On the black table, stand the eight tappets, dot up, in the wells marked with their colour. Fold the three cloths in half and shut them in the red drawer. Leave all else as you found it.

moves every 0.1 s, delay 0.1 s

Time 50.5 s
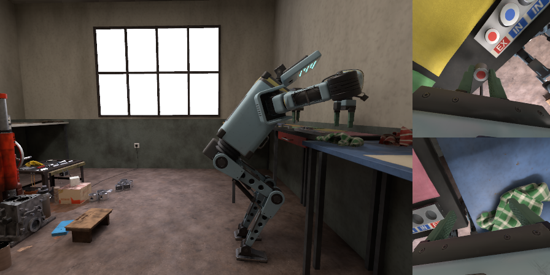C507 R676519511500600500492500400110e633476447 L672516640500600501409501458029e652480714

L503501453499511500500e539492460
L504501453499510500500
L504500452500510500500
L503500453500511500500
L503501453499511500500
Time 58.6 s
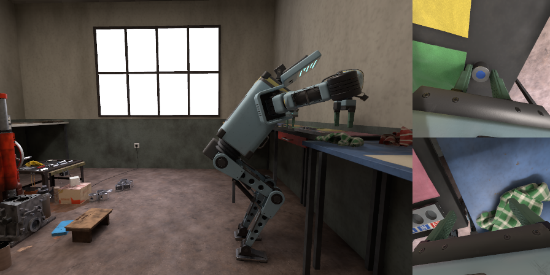C507 R676519511500600500492500400110e633475447 L680529688500600500400500504038e616488728

L500500500500500500496
hold
L500500500500500500496
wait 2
L500495500
L500490500
L500481500
L500474498
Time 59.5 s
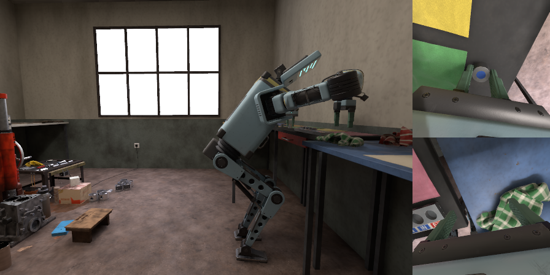C507 R676519511500600500492500400110e633476447 L680527688500600500400500504034e616487728

L500473486
L499477472
L499487461
Re499500500 L499496455e532494491
L498500452e534493489
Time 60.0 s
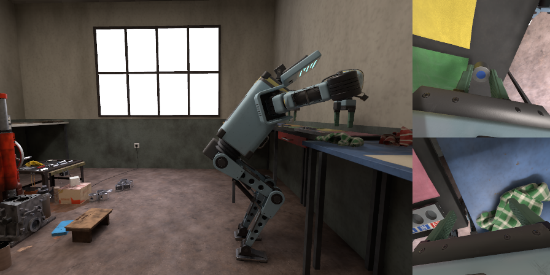C507 R676519511500600500492500400110e633475447 L680516677500600501400500503034e627487726

L498501452e536494486
L498502453e538496483
L499500454e538494480
L498500453e539492476
L498500452
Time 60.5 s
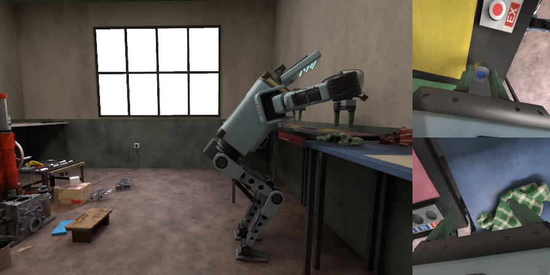C507 R676519511500600500492500400110e633476447 L679516652500600501400500503034e647483717

L498501452
L499500452
L499501453499500501500
L498501452
L498501452e529491457
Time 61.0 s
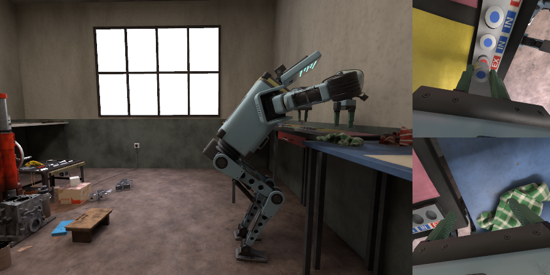C507 R676519511500600500492500400110e633476447 L679516626500600501400500503034e668480699

L499500453
L499500453
L498501452
L498500452
L498500453e513494455
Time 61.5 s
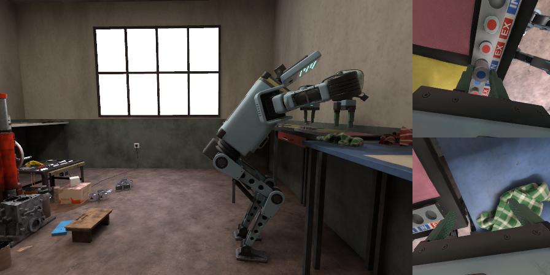C507 R676519511500600500492500400110e633476447 L678517600500600501400500503034e682476675

Re499497500 L498500454e509492456
L498500456
L499499461
L499502469
L500500479
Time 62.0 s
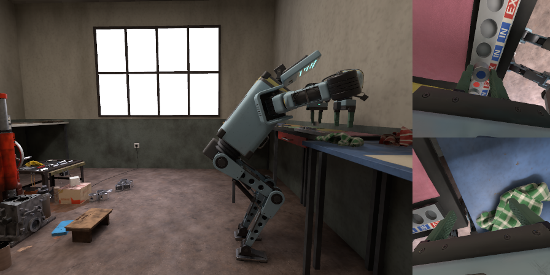C507 R676519511500600500492500400110e633475447 L677517575500600501400500503034e687474651

L499500489
L499500496
L500500499
hold
hold
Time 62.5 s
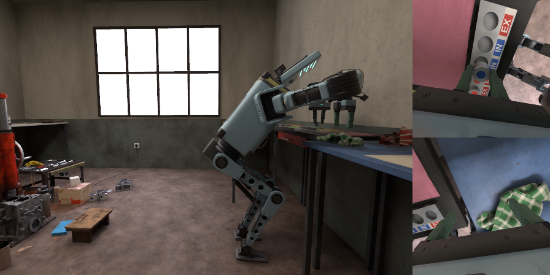C507 R676519511500600500492500400110e633475447 L677517569500600500400500503034e687474645

L500504500
L500508500
L501511499
L501512499
L500511500
L500509500
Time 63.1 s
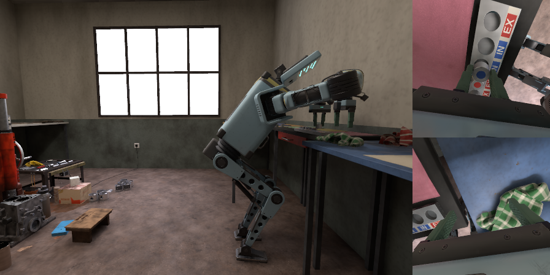C507 R676519511500600500492500400110e633475447 L677522569500600500400500503034e687476645

L500508500
L500507500
L500506500
L500505500
L500503500
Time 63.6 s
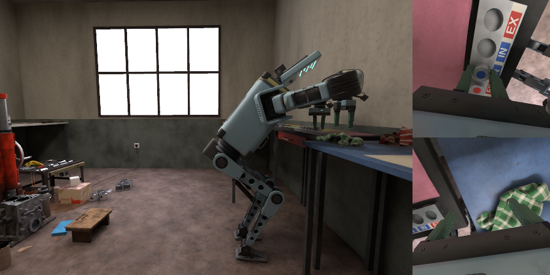C507 R676519511500600500492500400110e633475447 L677526569500600500400500503034e688479645

hold
hold
L500500500500500500515
hold
hold
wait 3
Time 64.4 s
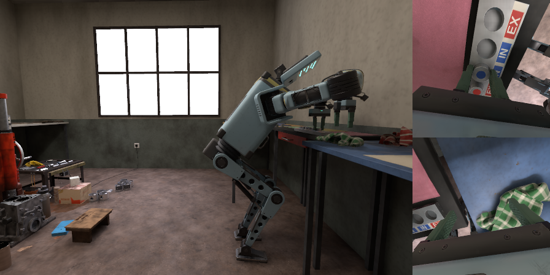C507 R676519511500600500492500400110e633475447 L677527569500600500400500503038e688479645

hold
hold
L500496500
L500490501e499492501
L500483505e498486505
L500479511500499500500e498487512
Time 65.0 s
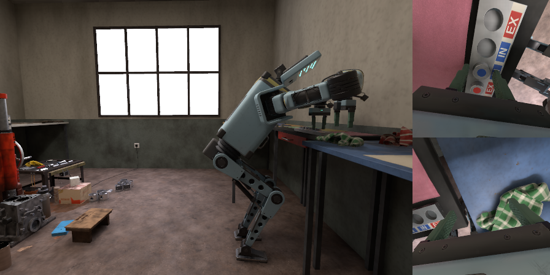C507 R676519511500600500492500400110e633475447 L677525569500600500400500503049e687478645

L499484527500496500500e498494526
L499492541500494500500e496497539
L499498547500493500500
L498500546500493500500
L498501546501493501500
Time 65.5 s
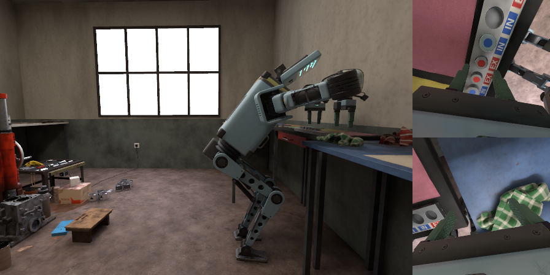C507 R676518511500600501492501400110e632475447 L677518585501600500400501496049e685474661

L499500546501494501500
L499500547500494500500
L499500548500493500500e477502547
L499500548501493500500
L499500548501493500500
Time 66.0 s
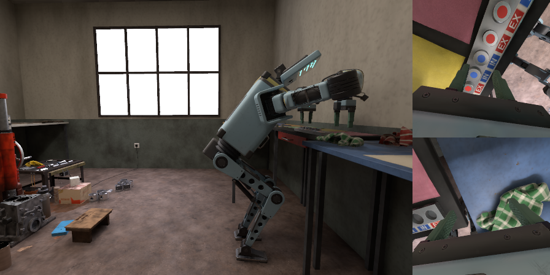C507 R676519511500600500492500400110e633475447 L676518611500600500401500483049e676477687

L499499548500493500500
L498500548500493500500
L498500548501494500500
L499500548501494500500e458504534
L499500547501493500500
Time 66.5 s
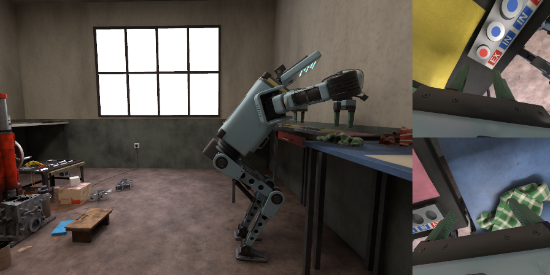C507 R676519511500600500492501400110e633475447 L675518637501600500404501471049e657481710

L498500548500493500500
L498500548500493500500
L499500548501493500500
L499500547501493500500
L499499547500493500500
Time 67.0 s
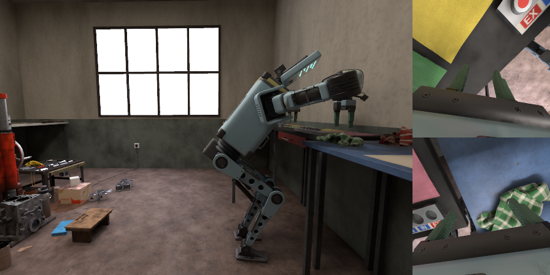C507 R676519511500600500492500400110e633475447 L674518663500600500409500459049e632485724

L499500547500494500500
L499500546501494500500
L499500546501493500500
L498500546501493500500
L498500547500493500500e476504502
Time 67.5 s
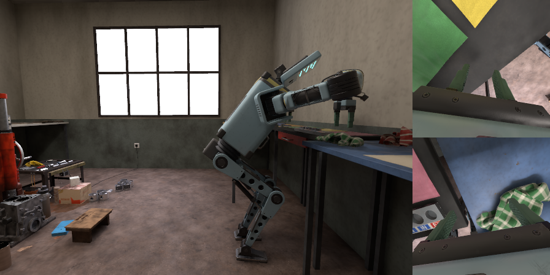C507 R676519511500600500492501400110e633475447 L673518688500600500415500448049e612487728

L499499548500493500500e479506501
L499499548501494500500
L499500548501494500500
L498500547501493500500
L498500548501493500500
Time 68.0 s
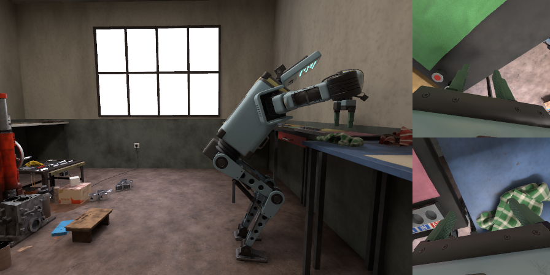C507 R676519511500600500492500400110e633475447 L672518714500600500422500438049e601489729

L499500548500493499500e496502500
L499500546500493499500e499502500
L499501538501494500500e501501500
L499503528501496500500
L500506515501498500500
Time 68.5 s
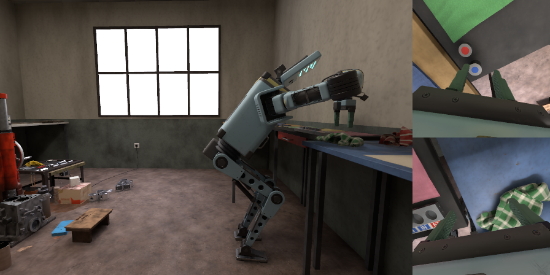C507 R676519511500600500492500400110e633475447 L671518738500600500431500428049e599489729

L500507506
L500505502
L501502500
hold
hold
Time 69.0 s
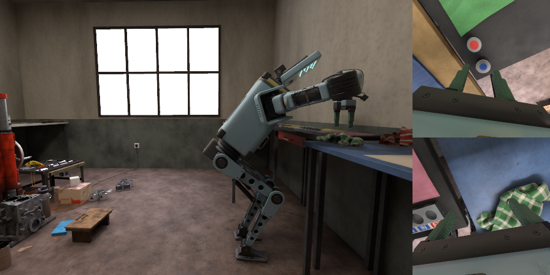C507 R676519511500600500492500400110e633475447 L671521743500600500432500427049e599489729

L499502499
L499505499
L498510498
L498513498
L499513499
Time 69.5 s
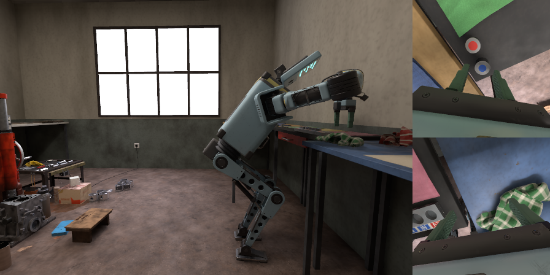C507 R676519511500600500492500400110e633475447 L671523742500600500432500427049e598489729

L499512499
L499510499
L500507500
hold
hold
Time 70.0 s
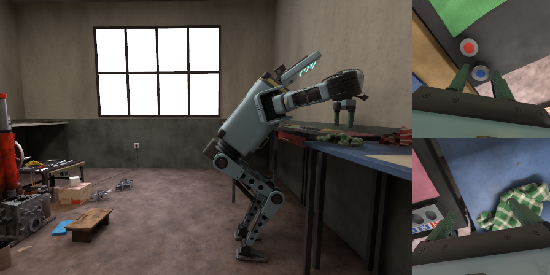C507 R676519511500600500492500400110e633475447 L670529741500600500432500427049e596489728

hold
L500500500500500500496
hold
L500500500500500500496
hold
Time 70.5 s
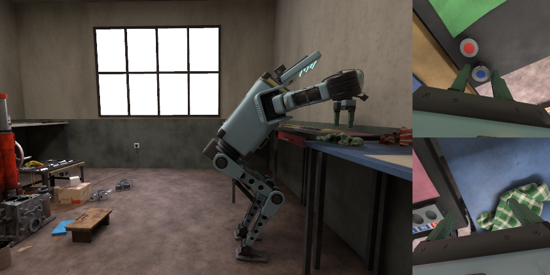C507 R676519511500600500492500400110e633475447 L670529742500600500432500427041e596489728

L500500500500500500496
hold
L500500500500500500496
hold
L500500500500500500496
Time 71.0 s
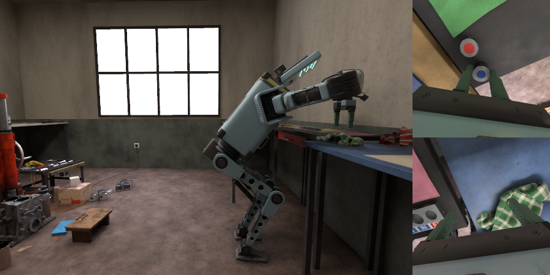C507 R676519511500600500492500400110e633475447 L670529742500600500432500427034e596489728

hold
L500500500500500500496
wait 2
L500496500
L500490500
L500480500
L500473497
L500472484500502500500
L501477469500504500500e503494500
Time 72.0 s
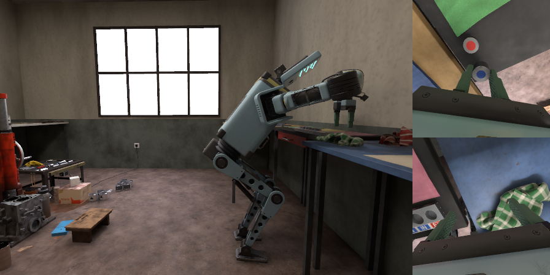C507 R676519511500600500492500400110e633475447 L670521741500600500432500427034e597489729

L502487459500506500500e502493500
L502497454500506500500
L502501453499506500500
L502500453499506500500
L502500451499507501500
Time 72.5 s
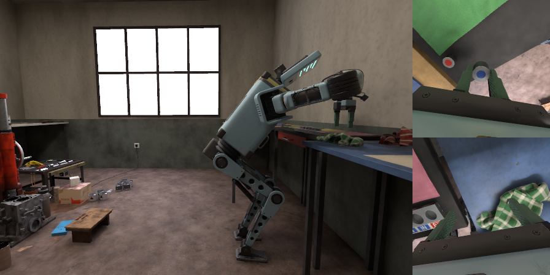C507 R676519511500600500492500400110e633475447 L671515720501600501425501434034e599487729

L502501450499507501500
L502501451499507500500
L501501452500506500500
L501500451500506500500
L502500450499507500500
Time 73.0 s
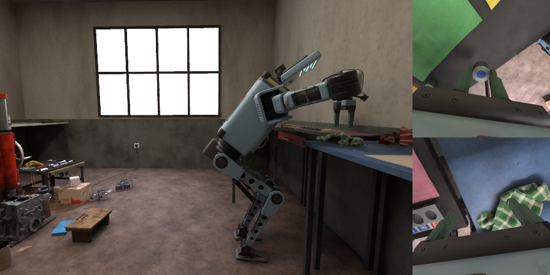C507 R676519511500600500492500400110e633475447 L672516694500600501417501444034e608486729

L502500451499507500500
L502501453499506500500
L502501454499506500500e542499490
L502500453500506500500e544496487
L502500451500507500500e547495482
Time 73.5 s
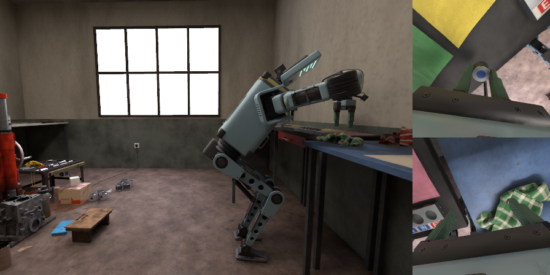C507 R676519511500600500492500400110e633475447 L673516667500600500411500454034e629487725

L501500450500507500500e549495477
L501500451499506501500
L502500452499506501500
L502500452499507500500
L501501451500507500500
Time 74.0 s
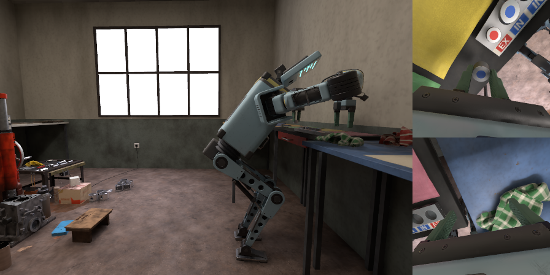C507 R676519511500600500492500400110e633475447 L674516641500600500406500465034e655484712

L501501451500506500500
L502500452499506500500e531486460
L502500454499506500500e525481461
L501500454500506500500e524485458
L501500452500507500500e523491455
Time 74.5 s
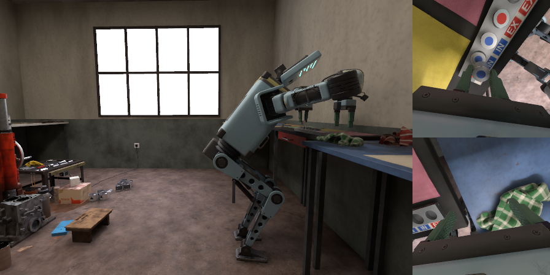C507 R676519511500600500492500400110e633475447 L675517615500600501403500477034e675479690

L502500450499507499500
L502500451499507500500
L501501453499506500500
L501500452500506500500
L502500451500507500500
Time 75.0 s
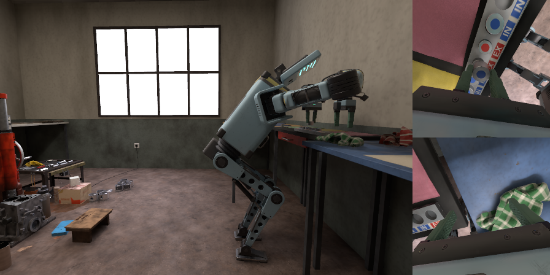C507 R676519511500600500492500400110e633475447 L676517589500600500401500489034e685476664

L502500451499507500500e503495452
L501501454499506500500
L501500461499505499500
L501499469499504499500
L501499480500503500500
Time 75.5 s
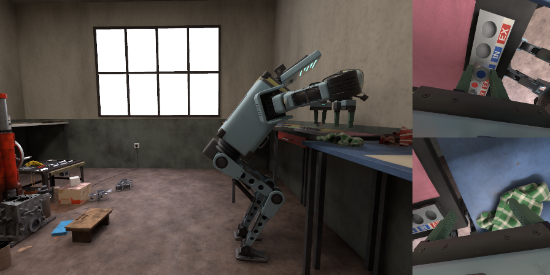C507 R676519511500600500492500400110e633475447 L677517564500600501400500501034e687474639

L501500489
L501500495
hold
hold
hold
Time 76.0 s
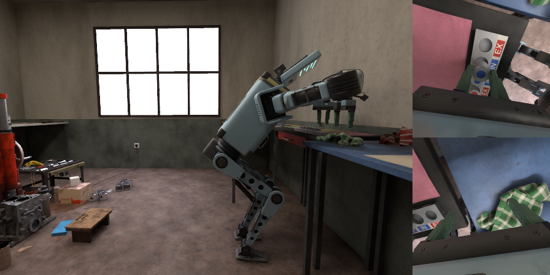C507 R676519511500600500492500400110e633475447 L677517557500600501400500503034e686474633

hold
L500504501
L500508501
L500511501
L500512500
L500511500
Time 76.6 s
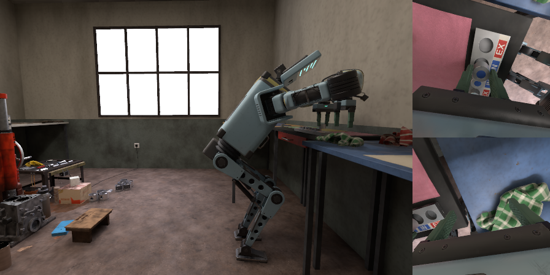C507 R676519511500600500492500400110e633475447 L677521558500600501400500503034e686476633

L500509500
L500508500
L500507500
L500506500
L500505500
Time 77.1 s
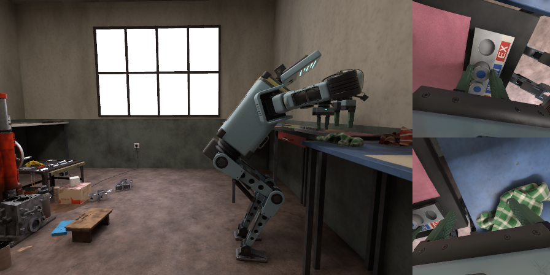C507 R676519511500600500492500400110e633475447 L677526558500600500400500503034e687479633

L500503500
hold
L500500500
hold
L500500500500500500515
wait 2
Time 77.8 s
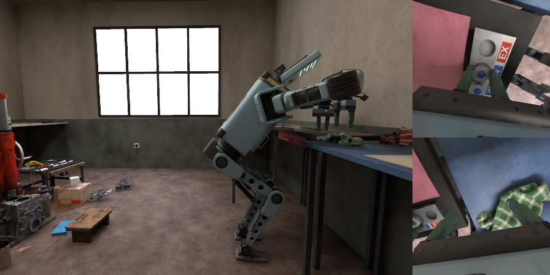C507 R676519511500600500492500400110e633475447 L677527558500600501400500503040e687480634

hold
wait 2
L500496500
L500491501
L500483505e499487504
L500478511
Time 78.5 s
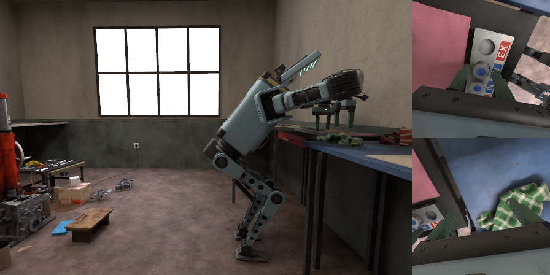C507 R676519511500600500492500400110e633475447 L677524558500600501400500503049e687479634

L501483524500498500500
L502493537500497500500
L502499545500497500500
L502500546500497500500
L502500546500496500500e495500545
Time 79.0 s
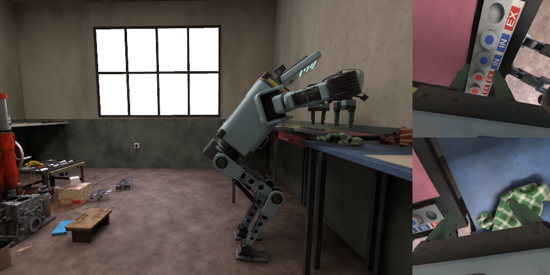C507 R676519511500600500492500400110e633475447 L678518575500600500400500499049e687476648

L502500546500496500500
L502500548501497500500
L502501549501497500500
L502500548500496500500
L502499547500496500500
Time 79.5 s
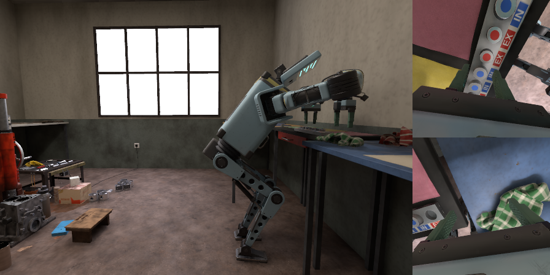C507 R676519511500600501492501400110e633475447 L679518601501600500400501492049e682478674

L502500546501497500500e477502543
L502500545501497501500
L501500545500497501500
L502500546500496500500
L502500546501496500500
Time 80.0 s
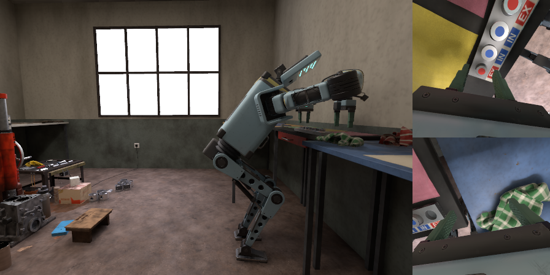C507 R676519511500600501492501400110e633475447 L679518626500600499401500486049e669481698

L502499546501497500500
L502500546500497500500
L502500546500496500500
L502500546501496500500e460500526
L502500546501497499500e460501521
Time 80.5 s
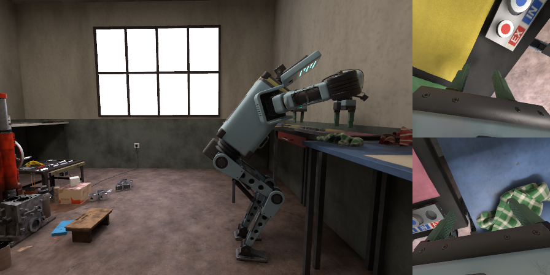C507 R676519511500600500492500400110e633475447 L680518651500600500402500479049e649485716

L502499547500497499500
L502500549500496500500
L502500549501496500500
L502500547501497500500
L502500545501497500500
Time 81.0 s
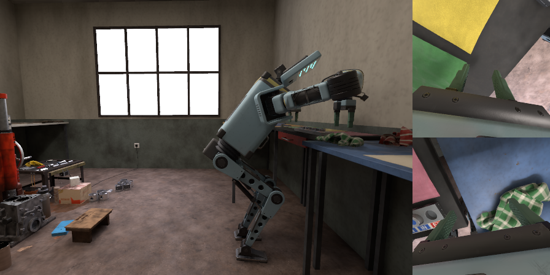C507 R676519511500600500492500400110e633475447 L681518677500600500404500473049e628486726

L501500545501496500500
L501500546500496500500
L502500546500497500497
L502500546501497500500
L502499546501496500500
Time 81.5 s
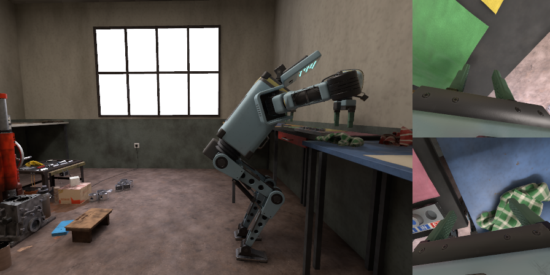C507 R676519511500600500492500400110e633475447 L682518702500600500406500467046e614487728

L502500546501496499500
L501500545500497499500
L502500545500497500500e497502501
L502500545501496500500e501503501
L502502540501496500500e502502500
